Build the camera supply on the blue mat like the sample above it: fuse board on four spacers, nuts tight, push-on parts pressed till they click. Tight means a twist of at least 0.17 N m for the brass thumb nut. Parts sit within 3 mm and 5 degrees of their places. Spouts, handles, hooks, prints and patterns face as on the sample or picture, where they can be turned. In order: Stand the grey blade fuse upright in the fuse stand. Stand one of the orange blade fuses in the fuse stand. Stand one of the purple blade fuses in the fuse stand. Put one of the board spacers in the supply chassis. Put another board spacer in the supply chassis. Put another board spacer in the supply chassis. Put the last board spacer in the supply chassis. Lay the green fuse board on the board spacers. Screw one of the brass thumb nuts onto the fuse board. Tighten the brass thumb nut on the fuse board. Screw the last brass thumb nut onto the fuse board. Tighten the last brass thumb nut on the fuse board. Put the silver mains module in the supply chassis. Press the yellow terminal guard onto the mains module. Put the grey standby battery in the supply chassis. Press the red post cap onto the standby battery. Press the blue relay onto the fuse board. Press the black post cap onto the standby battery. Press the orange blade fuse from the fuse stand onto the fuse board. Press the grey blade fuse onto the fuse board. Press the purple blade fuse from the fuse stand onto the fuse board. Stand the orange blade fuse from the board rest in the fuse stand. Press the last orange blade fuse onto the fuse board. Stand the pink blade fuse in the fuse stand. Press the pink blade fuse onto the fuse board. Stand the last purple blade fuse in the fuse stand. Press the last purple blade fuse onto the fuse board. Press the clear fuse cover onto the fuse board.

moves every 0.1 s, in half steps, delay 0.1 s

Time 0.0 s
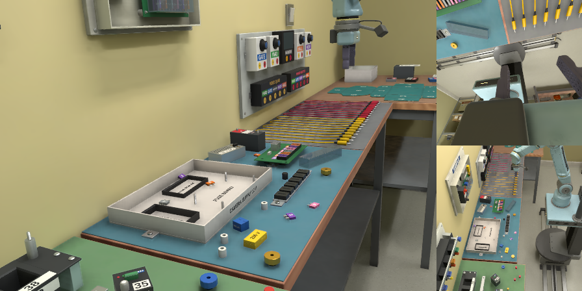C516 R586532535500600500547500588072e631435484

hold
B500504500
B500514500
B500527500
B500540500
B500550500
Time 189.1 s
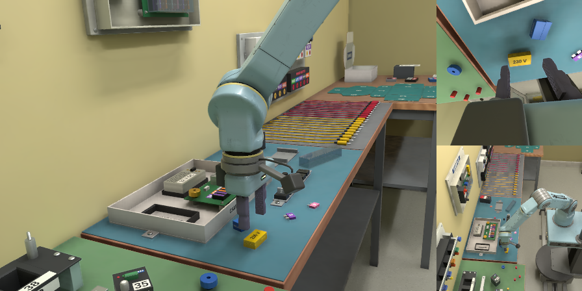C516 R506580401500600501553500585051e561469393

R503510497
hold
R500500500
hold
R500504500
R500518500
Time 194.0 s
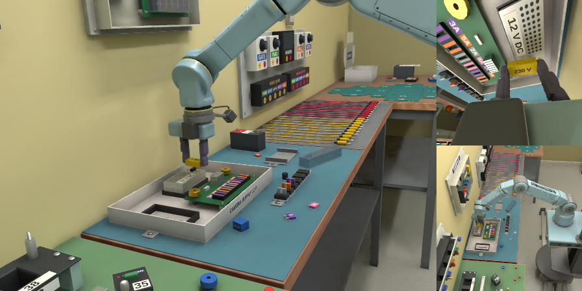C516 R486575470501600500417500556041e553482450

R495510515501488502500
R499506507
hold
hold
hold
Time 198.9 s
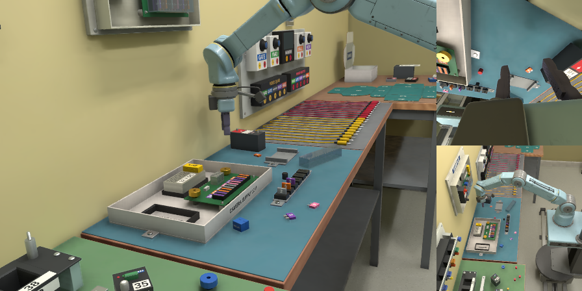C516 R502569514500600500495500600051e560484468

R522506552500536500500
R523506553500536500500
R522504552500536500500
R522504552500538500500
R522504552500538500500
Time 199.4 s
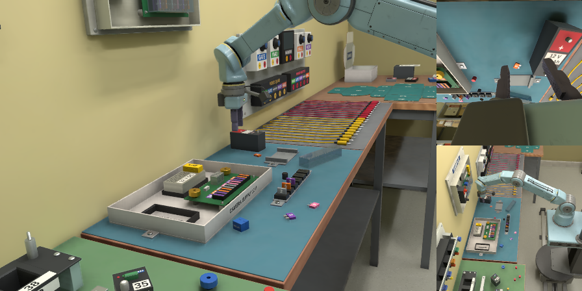C516 R509570529500600500531500595051e562490475

R519506546502532499500
R516510539500526500500
R511510526500520500500
R506512515500512500500
hold
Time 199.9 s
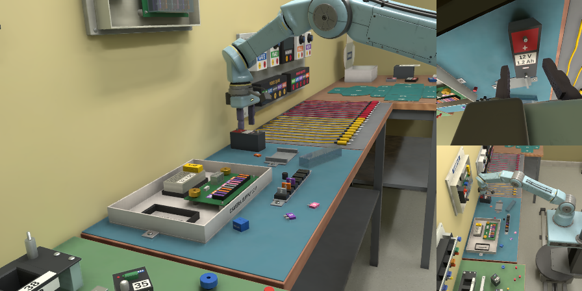C516 R513572540500600500556500583051e563496481

R501504502
hold
hold
R500520500
R500540500
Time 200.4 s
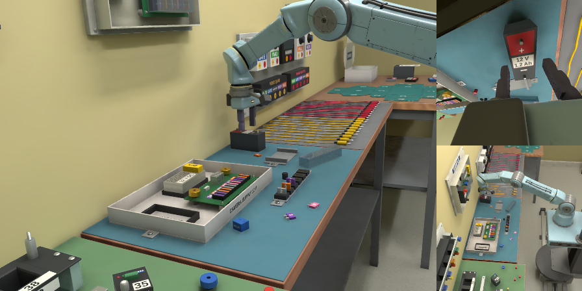C516 R514573541500600501558499582051e563497481

R500546500
R500534500
R503522501
R503512503
hold
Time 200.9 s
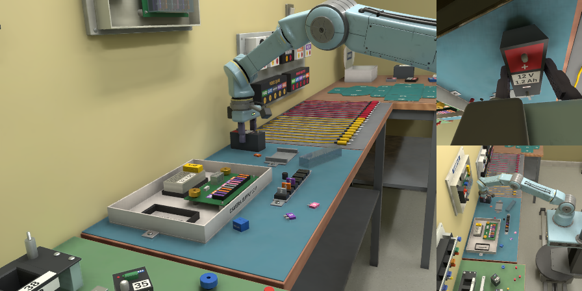C516 R514582541500600500558500582051e563502482

hold
R500500500500500500460
R500500500500500500460
R500500500500500500460
R500500500500500500460
R500500500500500500490
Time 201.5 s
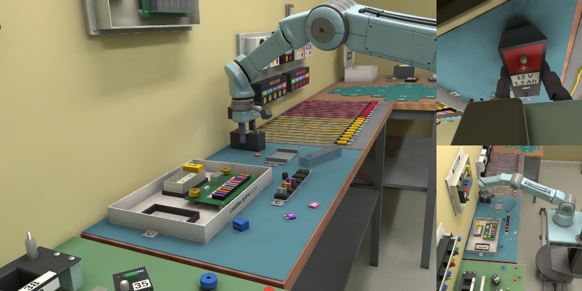C516 R514583541500600500558500582043e563502483

R500500500500500500490
R500500500500500500490
hold
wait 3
R500488500
R498474496
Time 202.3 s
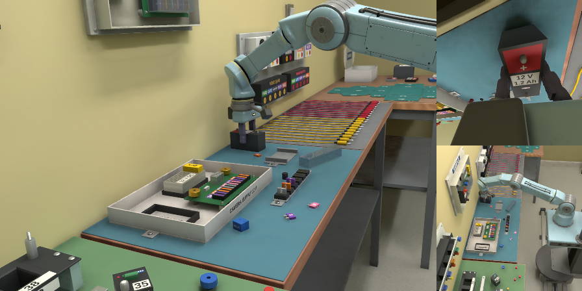C516 R514583541500600500558500582042e563502483

R491454478
R481444456502498499500
R471446432e483444444
R467460416502498499500e479448435
R465476406500496500500e479456435
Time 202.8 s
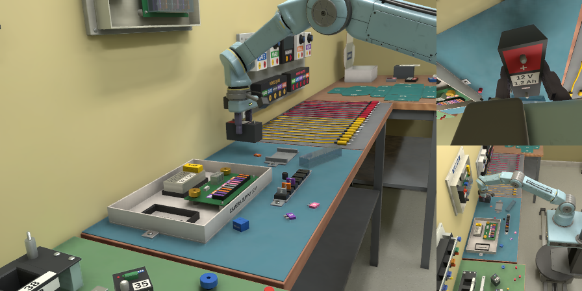C516 R511572532500600500557500582042e561492475

R464486404e481464439
R464490404499498498500
R463492403500496500500
R462494405502496499500
R462494405502496499500
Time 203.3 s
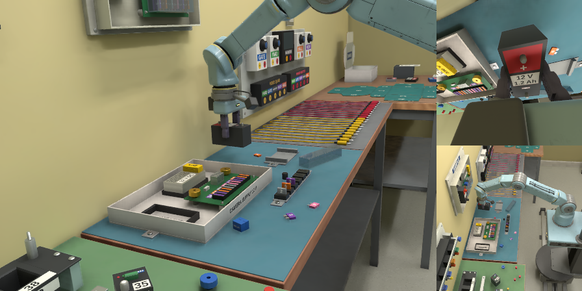C516 R500569506500600500555500584042e556482458

R463496403
R464494404500496500500
R464494404
R462494405
R463494403500496500500
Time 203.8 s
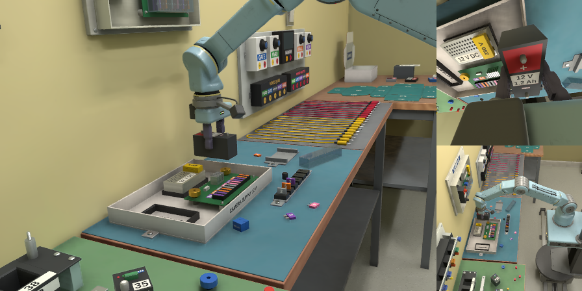C516 R490568480500600501552500585042e552479442

R463494403
R463494407502496499500
R463494407
R464496404500498500500
R464498404500496500500
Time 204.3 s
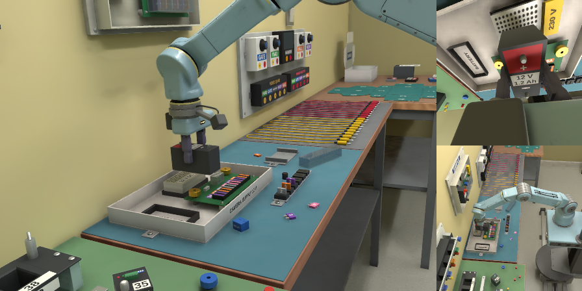C516 R480568453500600501550499587042e549481427

R464504404
R466514408500496500500
R470526424
R479534444
R489530470
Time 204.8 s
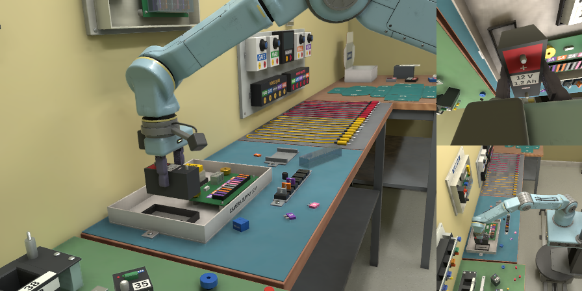C516 R470571428500600501547499588042e544489415

R497520488
R500510500
hold
R500496500
hold
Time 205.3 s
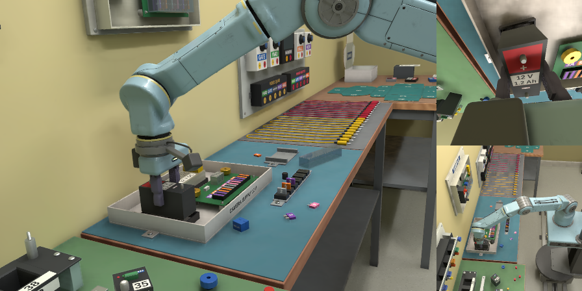C516 R469577424500600501547500588042e543493413

hold
R501500502
R501502502e498504494
R500506500e497508493
R501506497
R502508499
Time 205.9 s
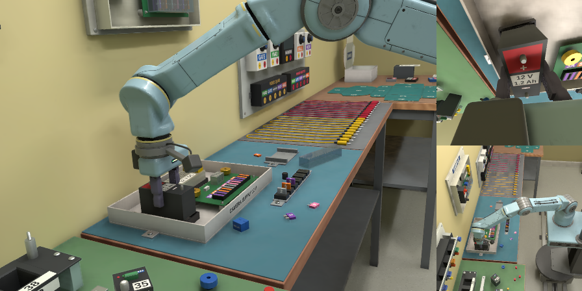C516 R468578424500600501547500588042e542494412

R502508499
R500508500
R500506500
R500504500
hold
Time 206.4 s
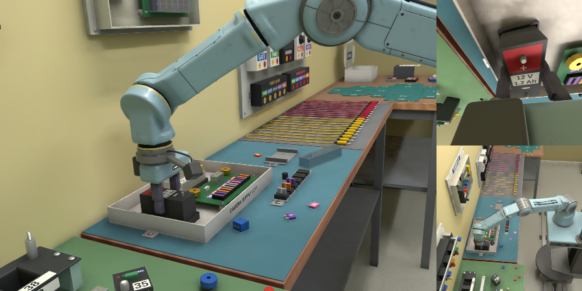C516 R469581424500600501547500588042e542496412

R500496500
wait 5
R500500500500500500510
hold
hold
hold
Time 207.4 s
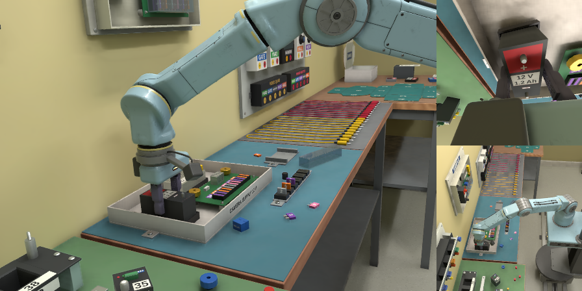C516 R468581424500600500547500588051e542496412

hold
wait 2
R499498498
R498496496
R498486496
R499476498
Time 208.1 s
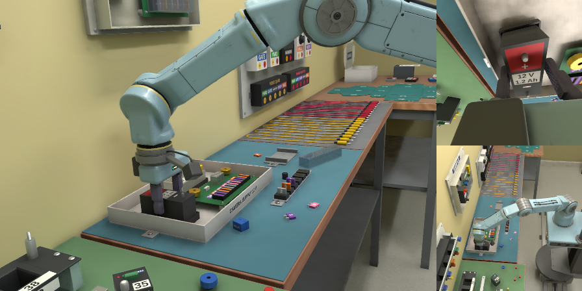C516 R468581424500600501547499588053e542496412

R500464500
R501458502500500500469
R506456508
R515458520
R533466542
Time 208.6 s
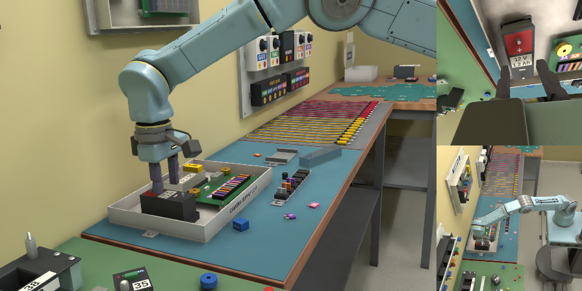C516 R469570425500600501547500588035e544491412

R551476565
R561482576
R562484580
R562486580
R562486580
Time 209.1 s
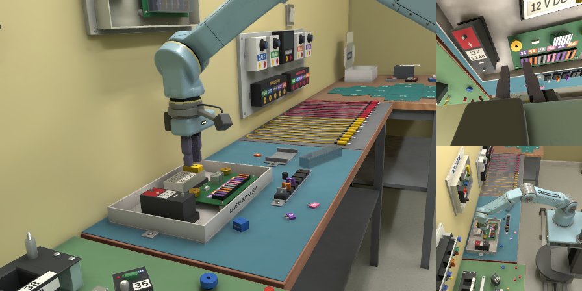C516 R484564444500600500547500588022e551476420

R562486580
R562488580
R562492580
R562498580
R561510578
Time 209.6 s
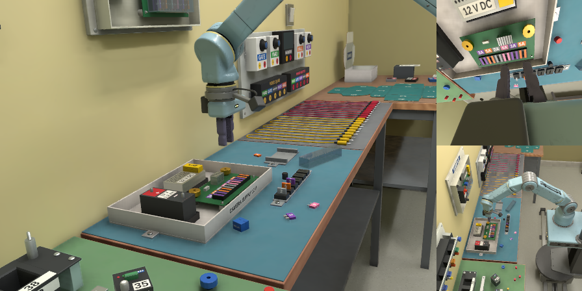C516 R501562466500600500547500588022e560466432

R561522576e513496542
R555542568
R544560557
R531568541
R517564521
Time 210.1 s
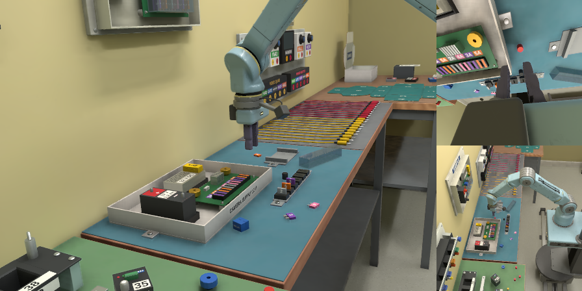C516 R516572484500600500547500588022e563466445

R508548508
R502530504
R500514500
hold
hold
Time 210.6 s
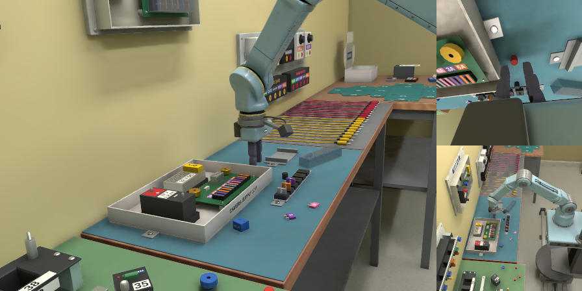C516 R517582486500600500547500588022e560472449

hold
R500520500
R501538502
R502532504
R502514504500500500500
hold
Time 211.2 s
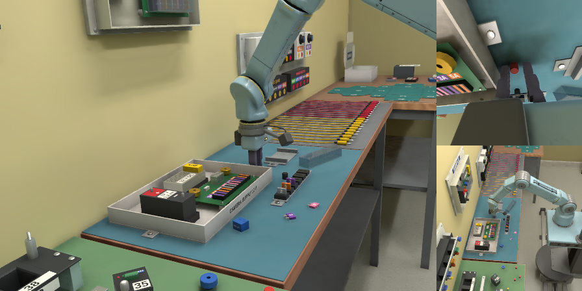C516 R517587486500600500547500588022e558475451

hold
R501498502500500500478
hold
R500500500
hold
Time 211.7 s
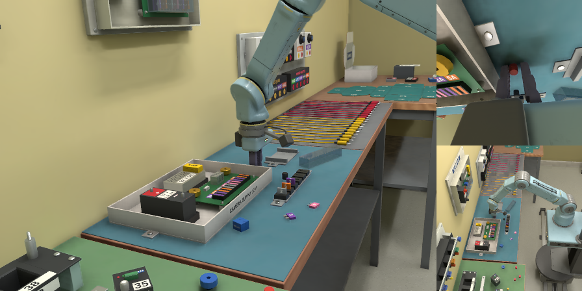C516 R517588487500600500547500588014e558475451

hold
hold
hold
hold
R500488500
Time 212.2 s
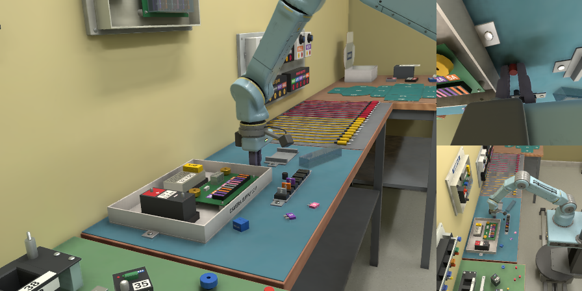C516 R517588487500600500547500588012e558475451

R500474500
R500462500
R497456497
R481458480
R459466459
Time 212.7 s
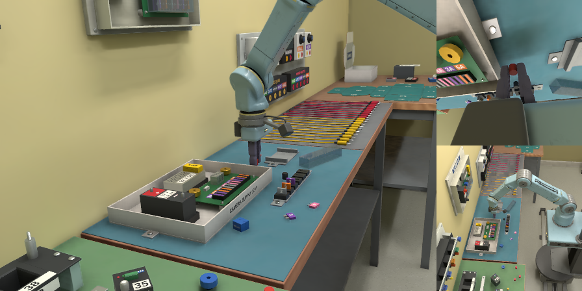C516 R517580487500600500547500588012e560471449

R439476439
R429484430
R425490425
R422490424
R424490423
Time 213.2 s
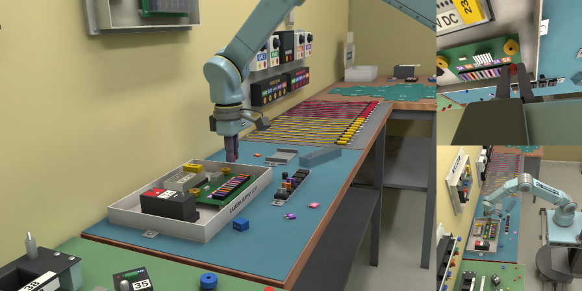C516 R501574471500600500547499588012e556472438

R424490423
R424490423
R422490424
R422488424
R426490427
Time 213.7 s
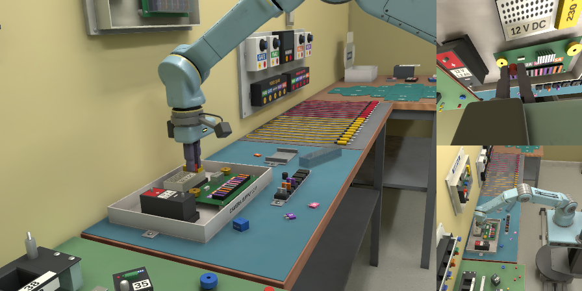C516 R480571449500600501547499588012e548482426

R434492432
R444496443
R462502462
R479510481
R491508493
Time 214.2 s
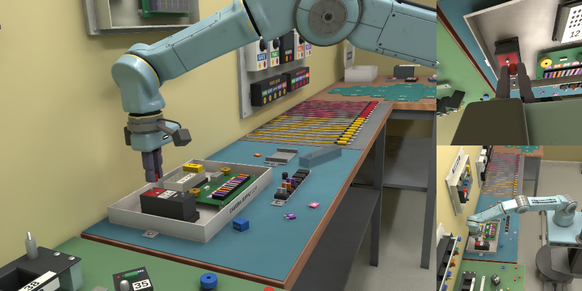C516 R464569433500600501547499588012e541497419

hold
hold
hold
R500506500
R500510500
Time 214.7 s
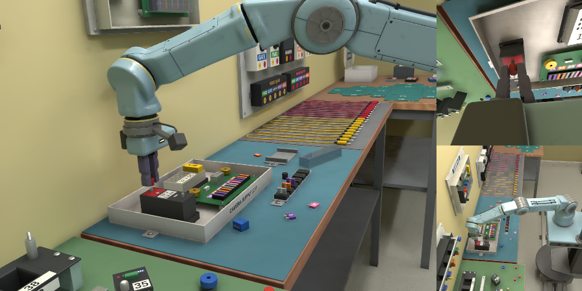C516 R462570432500600501547499588012e540499419

R500514500501500502500
R500516500
R502518499
R502522499
R502526499
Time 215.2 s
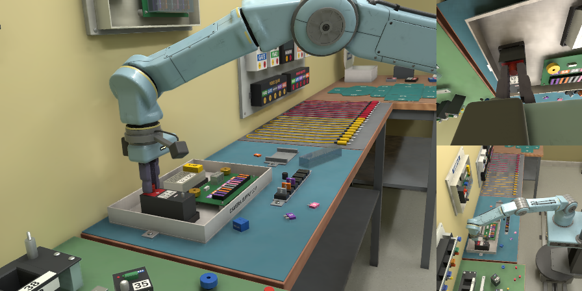C516 R462574432499600501547500588012e540500419

R502534499
R502536499
hold
hold
R502516499
R500500500
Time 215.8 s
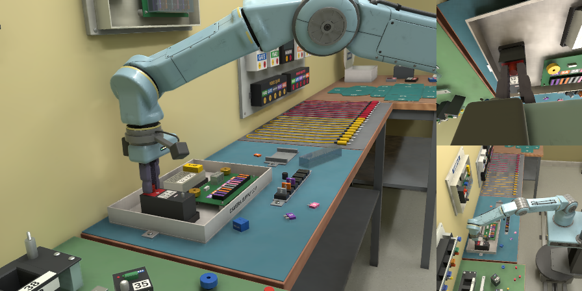C516 R462574432498600502547499588012e540500419

R500496500
hold
hold
R500496500500500500510
hold
hold
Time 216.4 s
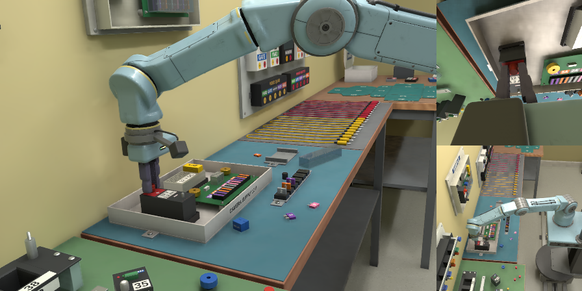C516 R462573432499600501547500588018e540500419

hold
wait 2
R499500498
R498496496
R498488496
R501478497502504499500
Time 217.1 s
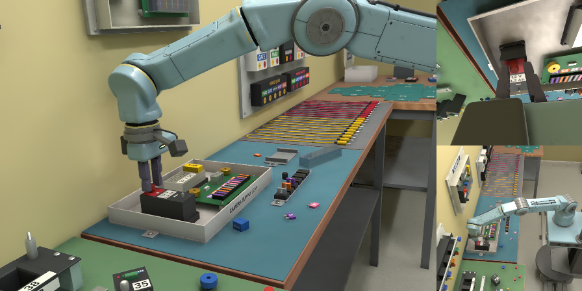C516 R462573431499600501547500588023e540500419

R508476499504514500500
R517480495507524501506e512468467
R525484492509530501500e515466459
R527490491512534502500
R530494494512536502500
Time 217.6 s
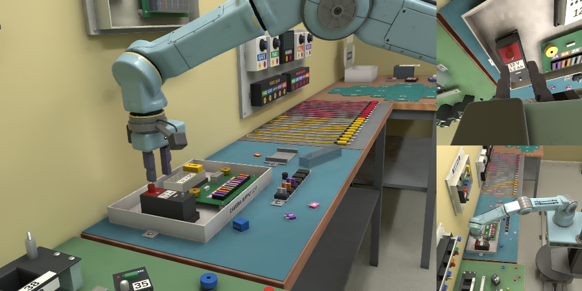C516 R466567430499600507563495577029e543493413

R531494491511536500500
R531496491513536499500
R529496492513534501500
R531498491512534502500
R531498491511536500500
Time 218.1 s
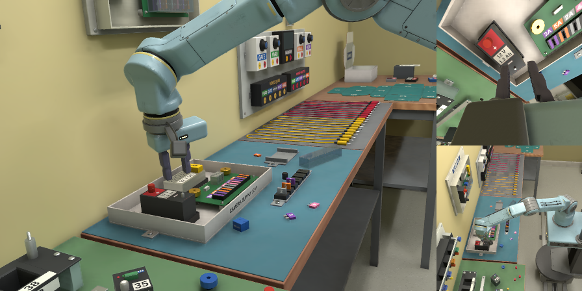C516 R475566428502598518585489551029e547487402

R529496492511536500500
R529496492512536502500
R531498491512534502500
R531498491511534500500
R530498494511536500500
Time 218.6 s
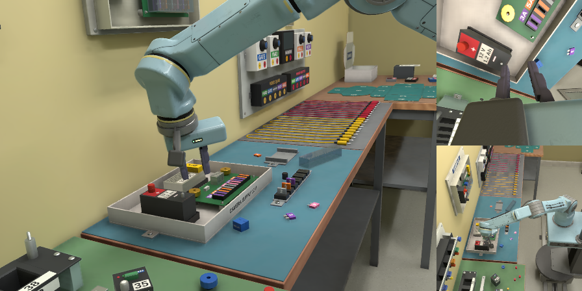C516 R483565426508596526597487518029e551485391

R529500492512536502500
R529502492512534502500
R531502491511536500500
R531504491511536500500
R529508492513536501500
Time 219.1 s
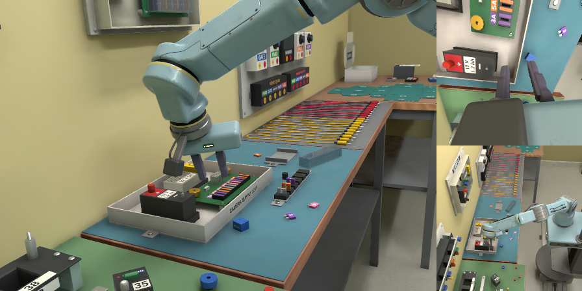C516 R491565424517593532598488483029e553486383

R529512492513534501500
R529514492511534500500
R528520495511536500500
R526526494512536502500
R523532493512534502500
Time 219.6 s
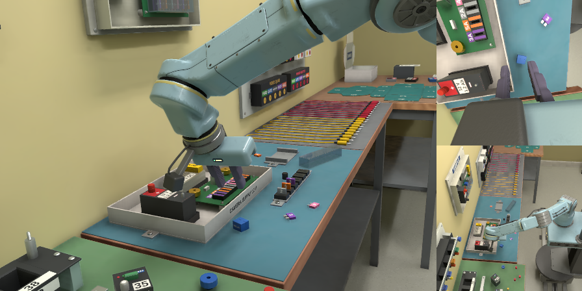C516 R499569422528589535586493450029e554491376

R519536494512534502500
R512538497509532501500
R506536500507526501500
R504528500504518500500
R502518499504510500500
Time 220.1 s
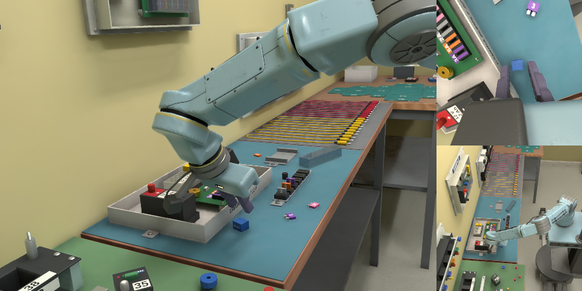C516 R503579421536587534569499427029e552500372

hold
R500502500500502500500
R500500500
hold
R500504500
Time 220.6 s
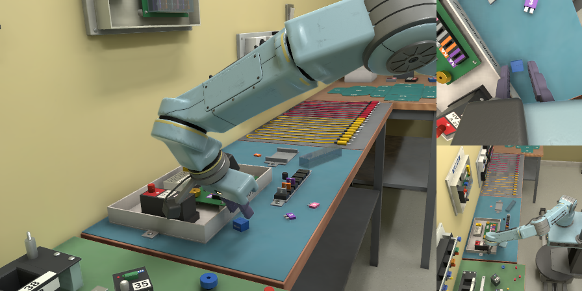C516 R503580421538586533566500425029e551503372

R500522500
R500540500500502500500
R502534499
R502516499
R500506500500500500471
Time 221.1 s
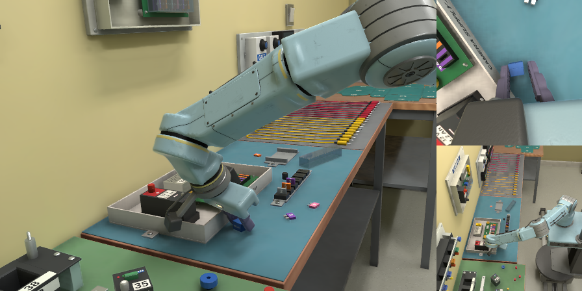C516 R503586420538586533565501424029e550507372

hold
hold
hold
hold
hold
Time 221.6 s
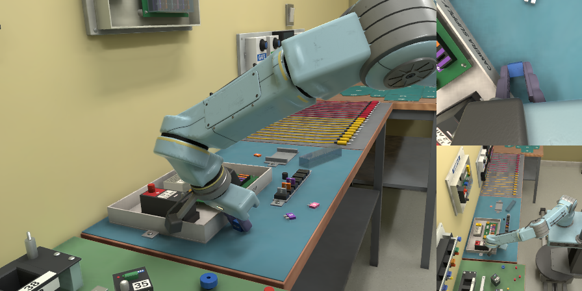C516 R503587420538586533565501424021e550507372

hold
hold
R500494500498500501500
R500488500494498502500
R500486500488496507500e509472501
R501488497479494513500
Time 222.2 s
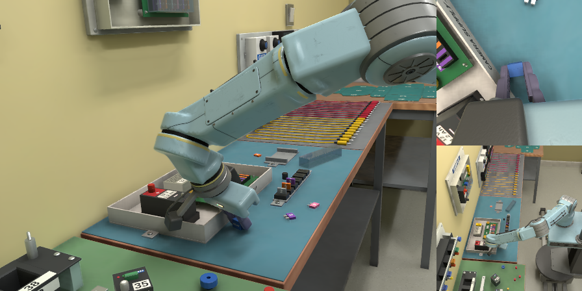C516 R503586420537587532566500425021e551505372

R503488497475492517500
R507490497474492520500
R507494497472492521500
R507494497469490520500
R507496497471490519500
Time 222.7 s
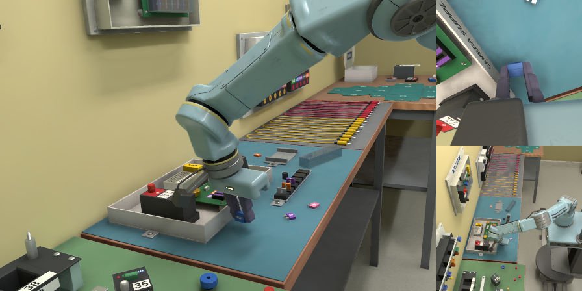C516 R505583420520597513571494430021e554491376

R507496495471490519500
R507498495471492519500
R507498497469492520500
R509498496469490520500
R509498496471490519500
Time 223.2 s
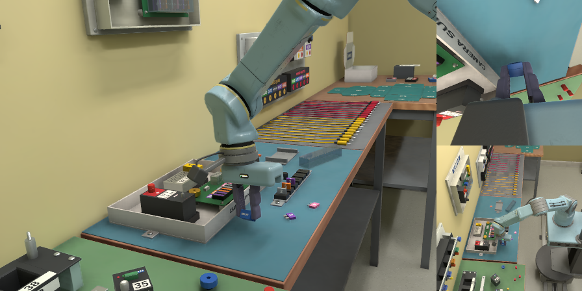C516 R507583419502599486579489439021e555478391

R507500495472492521500
R507500495472492521500
R507500497471490519500
R507500497471490519500
R509500496469490520500e493504566
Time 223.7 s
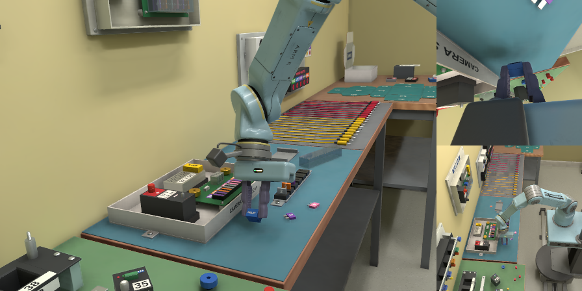C516 R509583417487590459586490450021e555471410

R509500496469490520500e492508564
R507502495471490519500
R507502497472490521500
R507502497472490521500
R507504497471492519500
